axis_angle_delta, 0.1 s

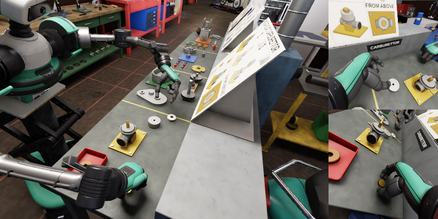R 638 -319 17, 0 -1 -100, 26 97 -1, 33, tips 15 23 124, 24 71 125, 7 71 125, -10 41 66, -21 39 60. L 660 27 129, -12 -62 -78, -97 23 -4, 34, tips 14 -13 124, 15 -80 126, 6 -43 75, -10 -40 66, -21 -39 60. Camera 762 -558 537, -13 77 -62, 97 24 9

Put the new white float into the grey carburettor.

right position: 0.0 0.0 -0.1; rotation: 0.45 -0.57 -0.69 0.1; gripper: 3.3; thumb: 0.0 -0.1 0.0; index: 0.0 0.0 0.0; middle: 0.0 0.0 0.0; ring: 0.0 0.0 0.0; little: 0.0 0.0 0.0
left position: 2.6 4.5 -1.6; rotation: -0.35 0.22 0.91 6.0; gripper: 3.4; thumb: 0.0 0.0 0.0; index: 0.0 0.0 0.0; middle: 0.0 0.0 0.0; ring: 0.0 0.0 0.0; little: 0.0 0.0 0.0
